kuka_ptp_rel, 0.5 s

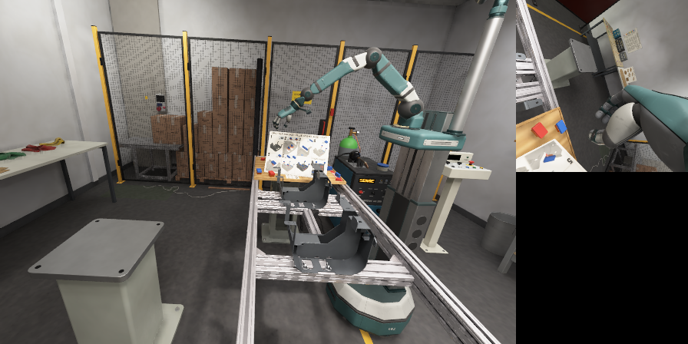R joints 14 41 87 9 -35, 721 -174 340, 9 -38 -92, 97 23 0, 25, tips 15 27 125, 21 67 126, 4 66 126. Torso joints 937. Base. Camera 1006 1111 517, -12 -93 -34, -99 11 5

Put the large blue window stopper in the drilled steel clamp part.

PTP_REL {A1 0.14, A2 -0.18, A3 0.20, A4 -0.05, A5 -0.09}
GRIP(24.7)
SET_base({forward 49.3, left -6.6, turn_left -15.99})
